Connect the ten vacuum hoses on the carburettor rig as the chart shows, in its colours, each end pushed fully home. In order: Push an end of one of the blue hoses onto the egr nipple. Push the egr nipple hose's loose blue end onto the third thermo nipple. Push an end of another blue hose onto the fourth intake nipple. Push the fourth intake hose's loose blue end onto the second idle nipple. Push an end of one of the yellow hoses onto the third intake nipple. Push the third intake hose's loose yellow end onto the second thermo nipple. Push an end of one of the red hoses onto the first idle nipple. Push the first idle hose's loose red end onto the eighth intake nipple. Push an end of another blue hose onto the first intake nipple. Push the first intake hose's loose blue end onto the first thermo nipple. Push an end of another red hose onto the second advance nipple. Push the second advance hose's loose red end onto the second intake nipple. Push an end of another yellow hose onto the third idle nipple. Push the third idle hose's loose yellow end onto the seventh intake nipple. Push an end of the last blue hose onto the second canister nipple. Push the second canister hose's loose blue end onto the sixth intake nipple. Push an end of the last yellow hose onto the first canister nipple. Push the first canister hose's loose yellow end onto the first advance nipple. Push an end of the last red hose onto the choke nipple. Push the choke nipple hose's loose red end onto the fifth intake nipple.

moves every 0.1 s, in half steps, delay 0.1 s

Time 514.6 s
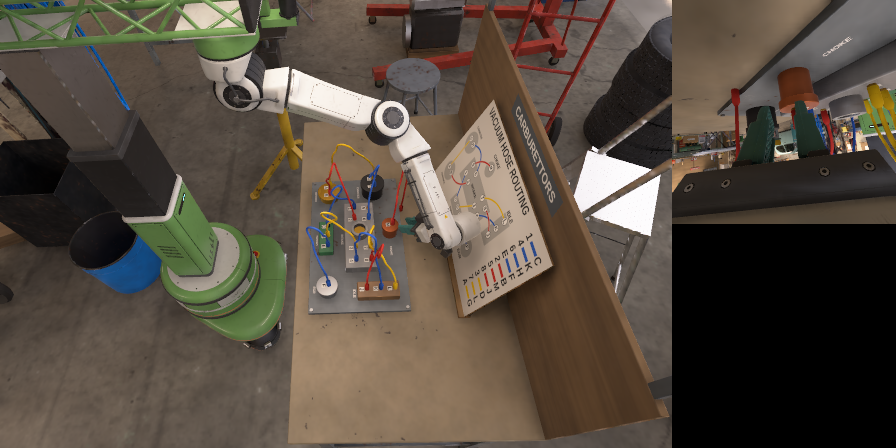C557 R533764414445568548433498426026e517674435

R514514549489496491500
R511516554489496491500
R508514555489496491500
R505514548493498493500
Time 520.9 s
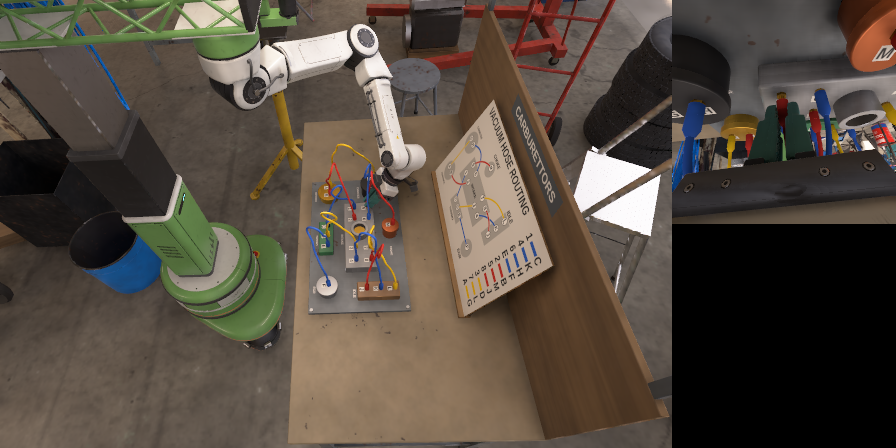C557 R504764436447584492514500401011e500662498

hold
hold
hold
R499508502
R499510502
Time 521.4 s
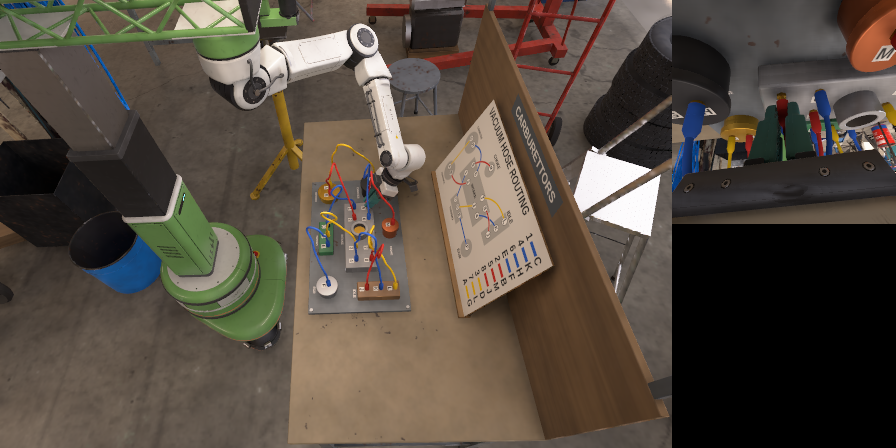C557 R504765436448585492514500401011e500662499

R498516499
R498522499
R498526499
R497528501
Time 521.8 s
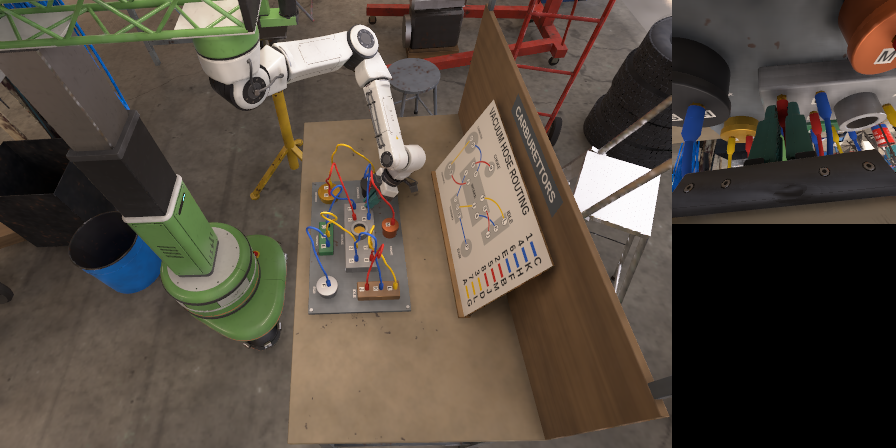C557 R504765436447584492514500401011e500662498

hold
hold
R496510500
R496500500
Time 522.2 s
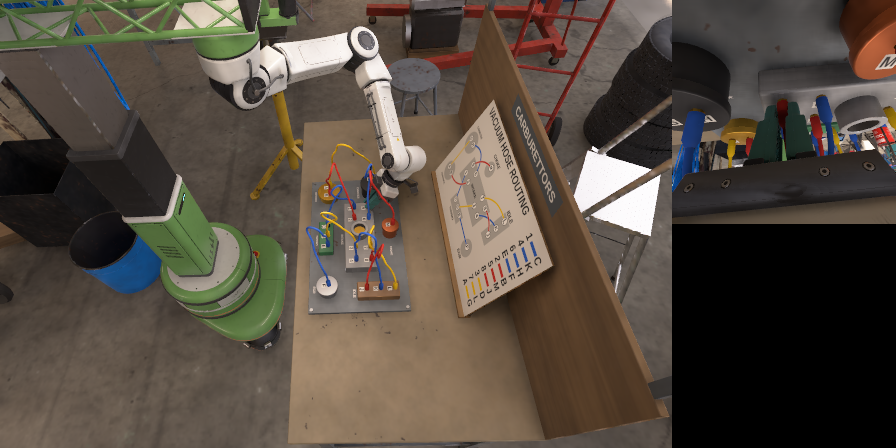C557 R505766436447584492514500401011e500663498

R496496500
hold
hold
hold
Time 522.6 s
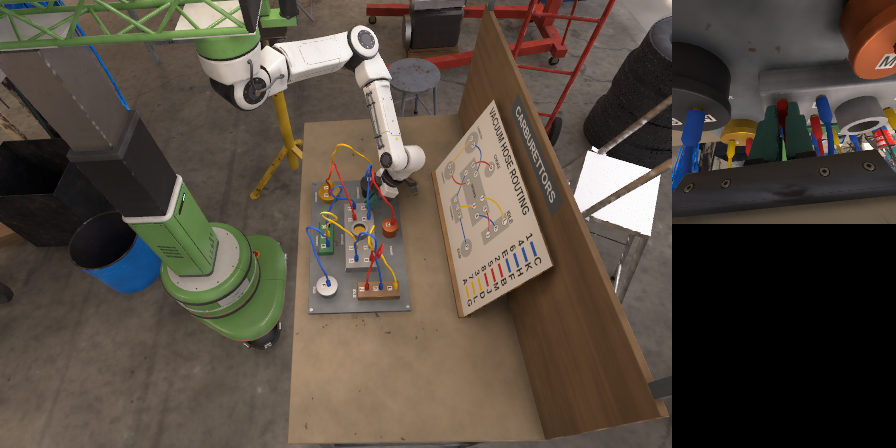C557 R505766436448585492515500401011e500662498

R500500500500500500500
hold
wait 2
R500500500500500500515
hold
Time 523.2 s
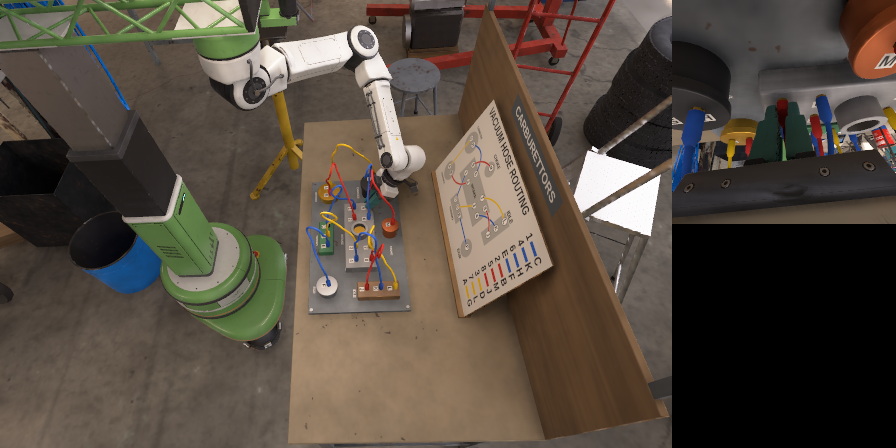C557 R505766436448585492515500401011e500662498

hold
hold
hold
hold
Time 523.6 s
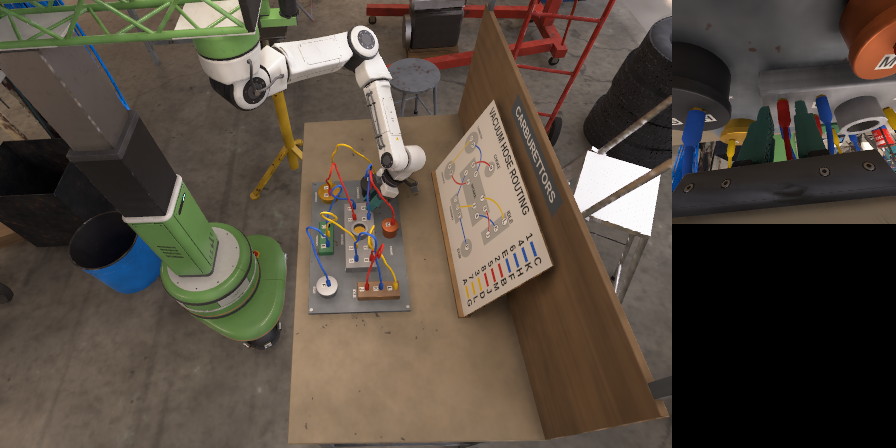C557 R505766436448585492515500401026e500663498

R504498500
R518496504
R534492507
R542488508499500497500
R547484508
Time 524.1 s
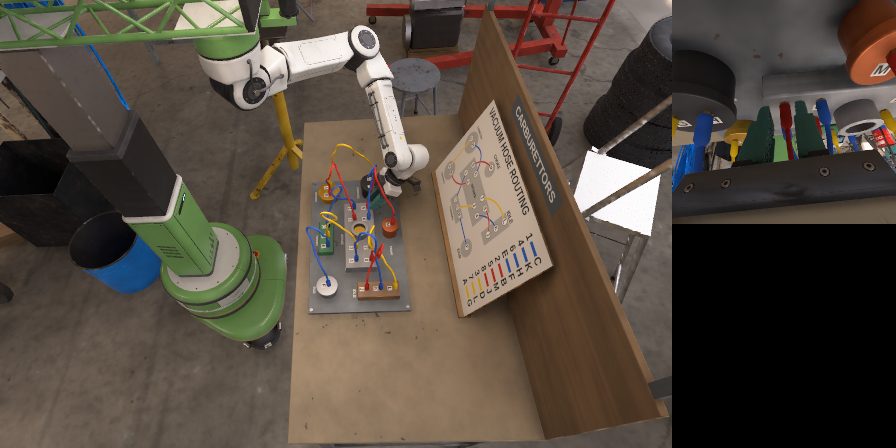C557 R508766437448585492515500401026e501662497

R555480511
R562474510502500497508
R562466510501500494500
R559456508501500494500
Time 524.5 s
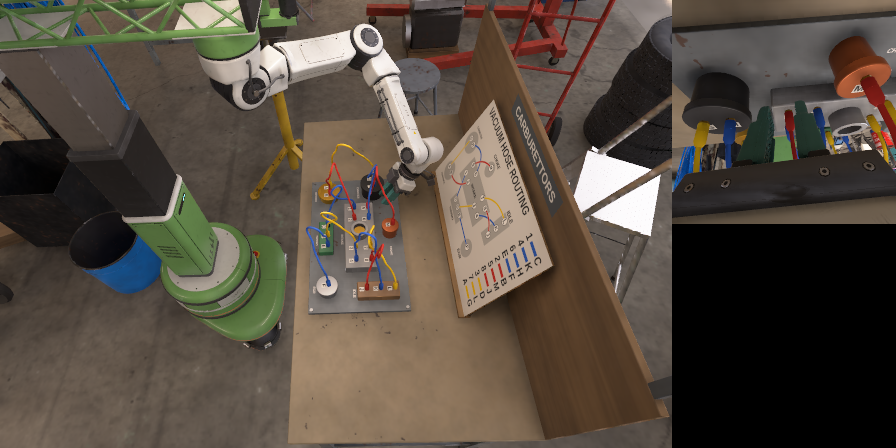C557 R520761439449586492515499401026e503659495

R552446504501500494500
R548436499501500494500
R542428498501500491500
R534422495501500491500e502452504
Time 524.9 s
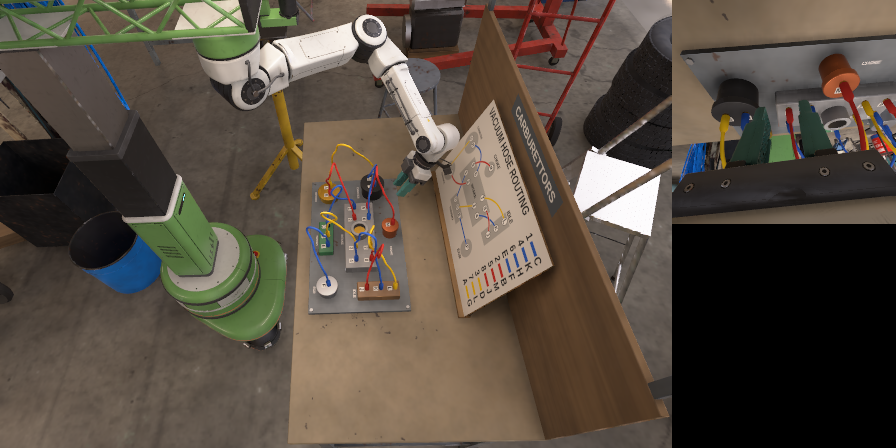C557 R531750440453588493515500401034e506652493

R526414493501500491500e496446510
R521412489501500494500
R518418490501500494500
R514432490501500494500
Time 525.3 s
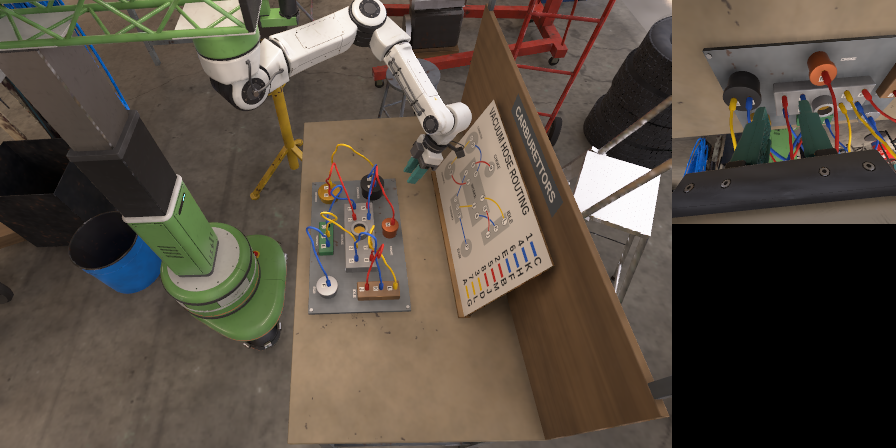C557 R537732438459591493515499401034e505640495

R510440492500500496500
R507452493500500496500
R505466496
R504476498
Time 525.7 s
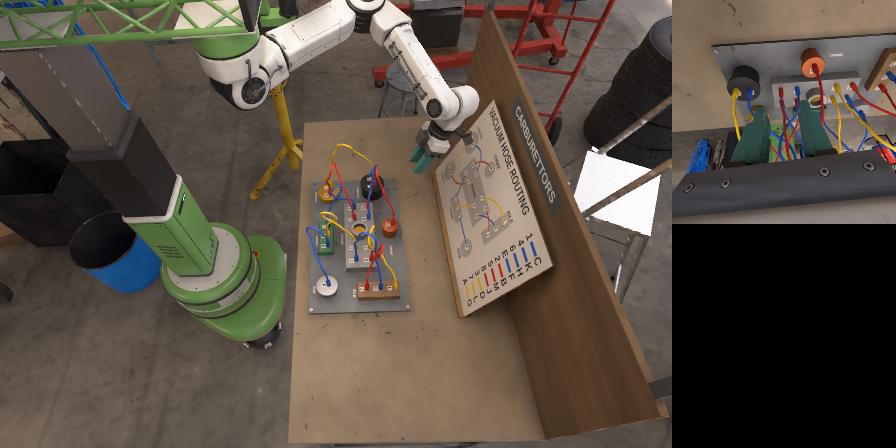C557 R540720437463593494515500401034e505632495

hold
hold
R498500499
hold
